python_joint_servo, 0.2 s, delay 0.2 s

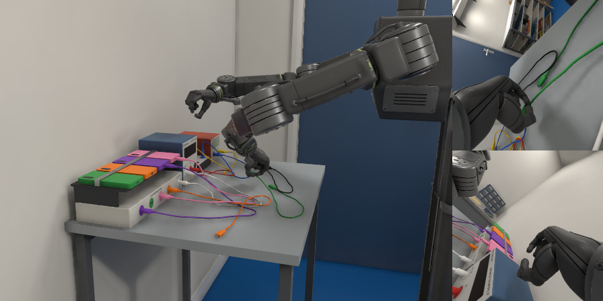R joints 64 35 -66 58 142 -49 -92, 665 -124 1029, 33 54 -77, 17 77 62, 7, tips 15 26 90, 15 53 92, 6 36 62, -9 34 55, -18 33 50. L joints 67 17 -99 80 112 -41 -100, 449 -91 854, 28 -32 -90, 71 70 -3, 0, tips 14 -31 90, 16 -46 92, 5 -37 55, -8 -35 49, -18 -34 44. Torso joints 783. Base. Camera 178 1184 1255, 27 -93 -24, -96 -28 1
right.servo_j([1.125, 0.619, -1.147, 1.021, 2.482, -0.849, -1.606])
right.gripper.move(0.007)
right.move_thumb(0.015, 0.026, 0.090)
right.move_index(0.015, 0.053, 0.092)
right.move_middle(0.006, 0.036, 0.062)
right.move_ring(-0.009, 0.034, 0.055)
right.move_little(-0.018, 0.033, 0.050)
left.servo_j([1.163, 0.290, -1.722, 1.391, 1.947, -0.723, -1.747])
left.gripper.move(0.000)
left.move_thumb(0.014, -0.031, 0.090)
left.move_index(0.016, -0.046, 0.092)
left.move_middle(0.005, -0.037, 0.055)
left.move_ring(-0.008, -0.035, 0.049)
left.move_little(-0.018, -0.034, 0.044)
torso.move(0.783)
base.move(0.000, 0.000, 0.000)

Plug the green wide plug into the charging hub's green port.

right.move_thumb(0.014, 0.026, 0.091)
right.move_index(0.014, 0.054, 0.092)
right.move_little(-0.018, 0.033, 0.049)
left.servo_j([1.339, 0.591, -1.730, 1.669, 1.918, -0.665, -1.480])
left.move_thumb(0.015, -0.034, 0.089)
left.move_index(0.017, -0.043, 0.090)
left.move_middle(0.005, -0.037, 0.056)
left.move_ring(-0.008, -0.035, 0.050)
left.move_little(-0.017, -0.033, 0.045)
